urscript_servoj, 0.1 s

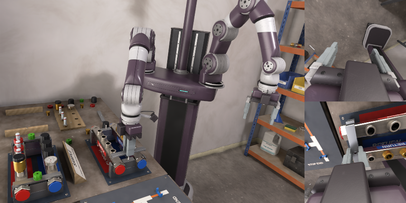R joints -18 59 13 62 0 46 58, 553 -24 106, 0 0 -100, -64 -77 0, 19. L joints 52 6 24 120 0 30 -52, 242 417 226, 0 0 -100, 0 -100 0, 94. Torso joints 768. Base. Camera 1235 276 600, -88 -30 -36, -35 93 10
servoj([-0.3205, 1.0235, 0.2303, 1.0745, 0.0058, 0.8105, 1.0097]) # right
rq_move(203) # right
servoj([0.9026, 0.1048, 0.4245, 2.0976, 0.0047, 0.5152, -0.9070]) # left
rq_move(0) # left
set_torso([0.768])
set_base([0.000, 0.000, 0.0000])

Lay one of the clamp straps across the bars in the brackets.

servoj([-0.3196, 1.0359, 0.2309, 1.0670, 0.0058, 0.8052, 1.0086]) # right
rq_move(255) # right
set_base([0.000, 0.000, 0.0001])
